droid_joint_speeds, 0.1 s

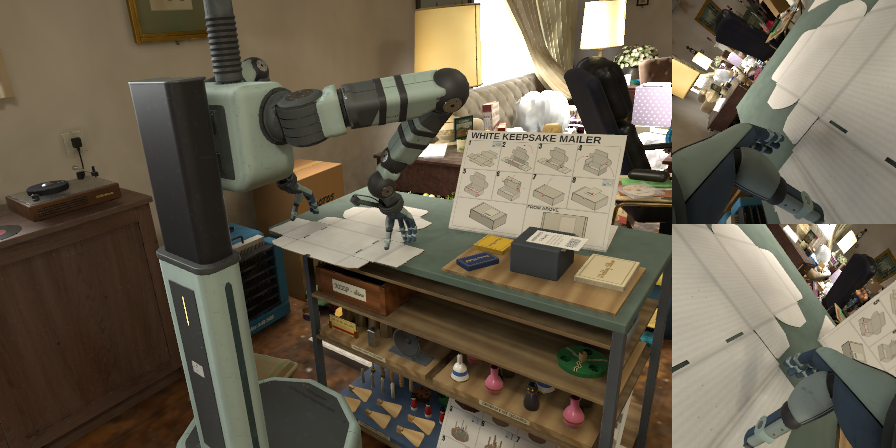R joints 104 47 29 132 23 50 -35, 366 -218 748, -11 1 -99, 99 5 -11, 81, tips 13 -11 103, 18 88 105, 3 84 106, -11 90 102. L joints 109 15 25 131 30 50 1, 382 154 759, -7 0 -100, -100 5 7, 81, tips 13 10 103, 18 -89 104, 4 -89 106, -11 -90 102. Torso joints 700. Base. Camera -658 -971 1283, 68 65 -35, 66 -74 -9

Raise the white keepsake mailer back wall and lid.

[-0.16, 0.18, -0.03, 0.12, -0.77, -0.02, -1.32, 0.00, 0.000, 0.000, 0.000, 0.000, 0.000, 0.000, 0.002, 0.011, -0.004, 0.000, 0.000, 0.000, 0.11, 0.67, -0.51, -0.09, -1.75, -0.18, -2.34, 0.00, 0.000, 0.000, 0.000, 0.000, 0.000, 0.000, 0.000, 0.000, 0.000, 0.000, 0.000, 0.000, 0.002, 0.000, 0.000, 0.00]
